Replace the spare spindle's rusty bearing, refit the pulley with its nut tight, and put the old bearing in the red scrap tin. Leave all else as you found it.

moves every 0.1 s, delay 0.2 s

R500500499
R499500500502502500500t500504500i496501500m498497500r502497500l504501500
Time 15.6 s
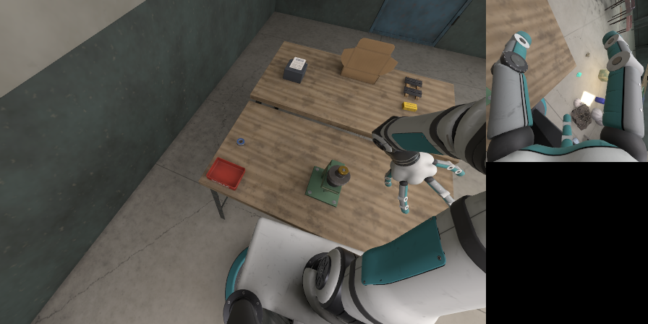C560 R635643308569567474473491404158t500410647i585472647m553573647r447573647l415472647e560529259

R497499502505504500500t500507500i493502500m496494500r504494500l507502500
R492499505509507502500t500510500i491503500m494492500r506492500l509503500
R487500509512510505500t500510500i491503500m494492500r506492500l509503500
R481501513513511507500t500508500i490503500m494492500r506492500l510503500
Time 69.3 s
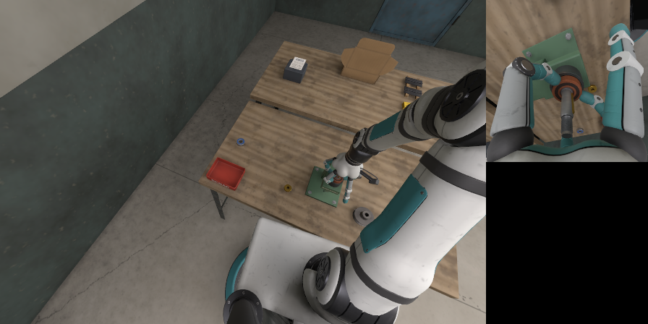C560 R594689336500600499404500528040t500471632i594470644m517523632r484522632l407470644e572541285

R500496499500554500500
R500496498500554500500
R500496498500550500500i500500499l501501500
R500496498500545500500
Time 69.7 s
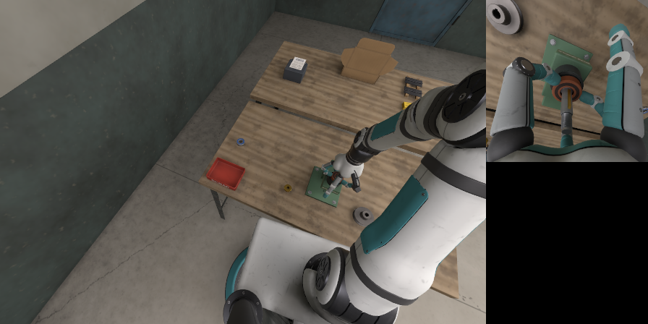C560 R594688336500600500453500588040t500471632i594470644m517523632r484522632l409470645e571540284

R500495499500535501500i499500500m487481485
R500493499500523501500i496501502l501500500
R500489499500512500500
R499484499
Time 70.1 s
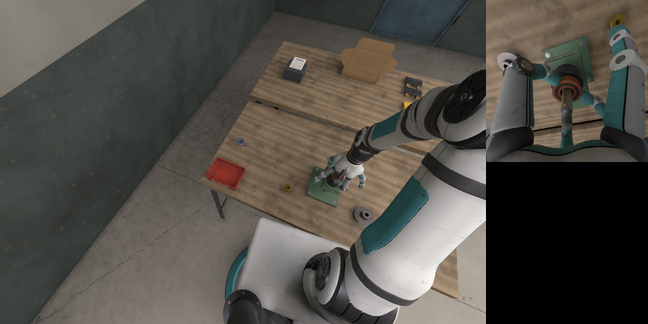C560 R594687336500600500516500599040t500471632i593470643m517523632r484522632l411471645e571540284

R500477499
R500471498
R501465499
R500461499
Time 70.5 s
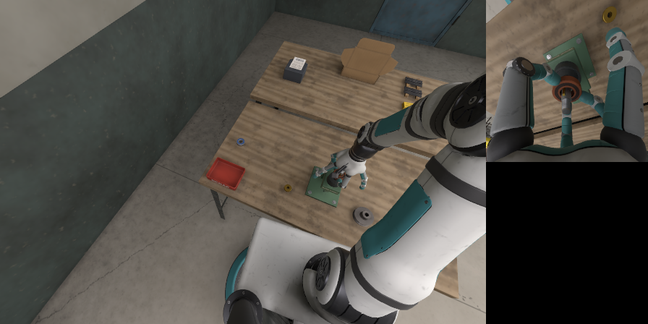C560 R594680336500600500527500596040t500471632i589471645m517523632r484522632l411471645e569537279

R496461502
R491463507
R481471515
R470481522
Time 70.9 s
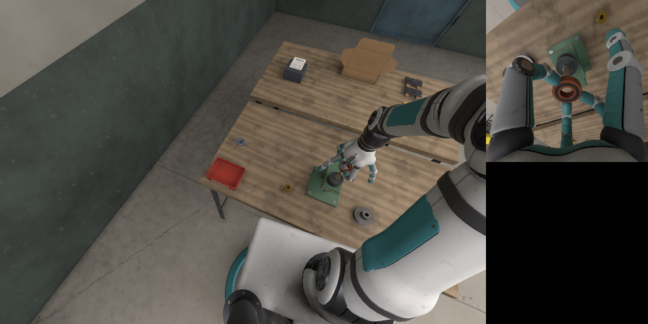C560 R594665337500600500527500596040t500471632i589471645m517523632r484522632l411471645e564532269

R462494528
R459505530
R459515531
R460521530
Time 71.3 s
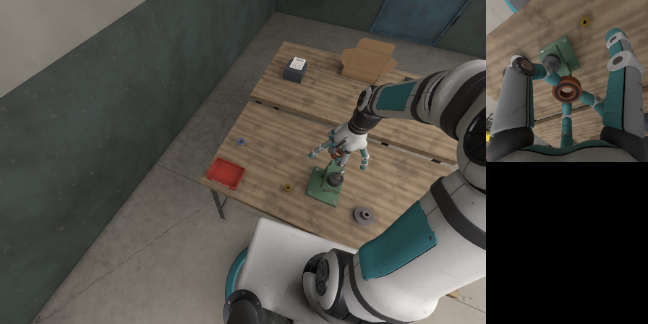C560 R582656346500600500527500596040t500471632i589471645m517523632r484522632l411471645e560531269

R462526528
R464530527
R466534525
R468537523
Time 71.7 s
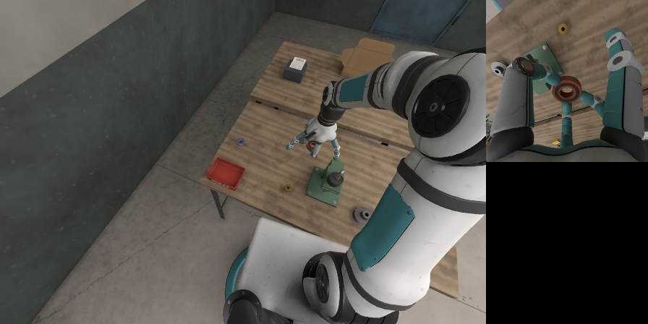C560 R562667361501600499527501596040t500471632i589471645m517523632r484522632l411471645e556539286

R471540521
R474543520
R477546518
R479548515
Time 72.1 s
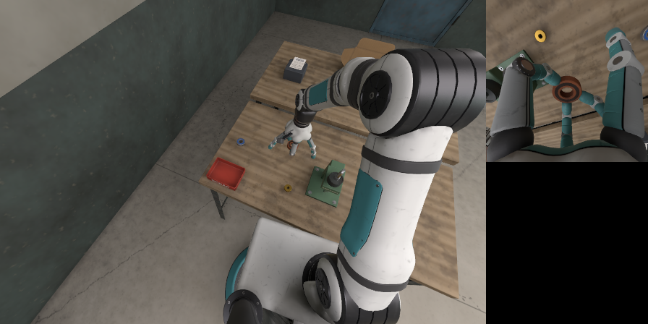C560 R549683371500600499526501596040t500471632i589471645m517523632r484522632l411471645e551550302

R483550512
R486551510
R491552507
R494552504
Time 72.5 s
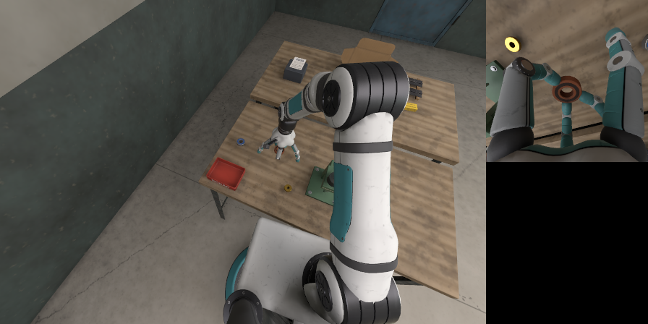C560 R540705377500600499526501596040t500471632i589471645m517523632r484522632l411471645e546565315

R497544501
R500533500
R501521499
R501513499t500521485m489482487r513484487
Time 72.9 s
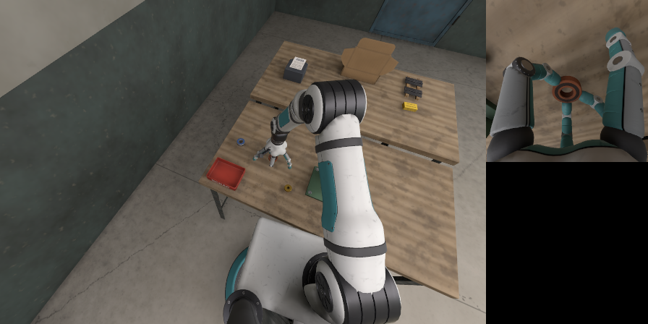C560 R537726379500600499527501596040t500471632i589471645m517523632r484522632l411471645e544580323

R501506498t500510494m494491495r506492495
Rt500500501m499500500r500499500
R501505497m500501500r499500500
R501504497t500500499r499501500
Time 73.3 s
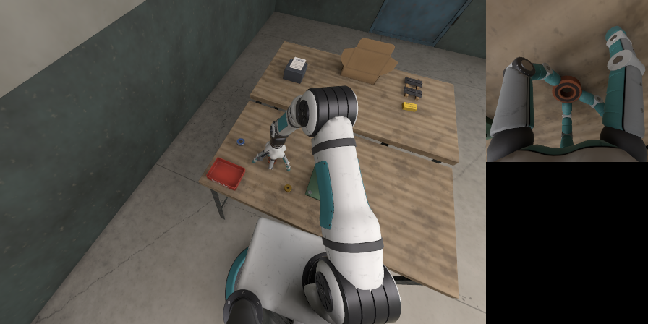C560 R537729380499600499526501596040t500471633i590470645m517523632r484522632l410470644e544582324

R501498497t500501499m500501499
R501491497t500499502i503500499m501502500r499502499l498500500
R501480498t500497504m502503501r498503500
R501469499t500496504i505499497m503503503r498504502l495499498
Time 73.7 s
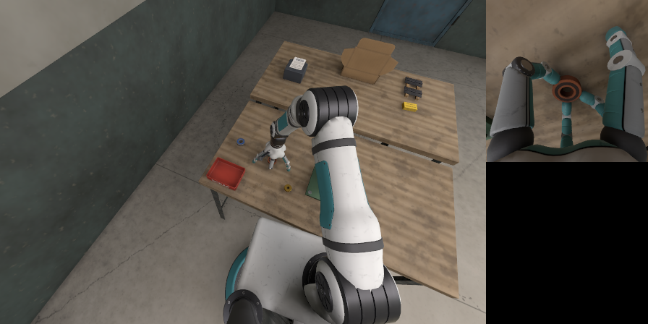C560 R537729380499600499526501596044t500469633i590470645m518525633r482524633l410470644e544582324

R501470498t500497502i512496493r498504504l488497493
R501479499t500499499i513496492l487496492
R500489499t500500498i512496491l487496491
Ri509497492l489496492
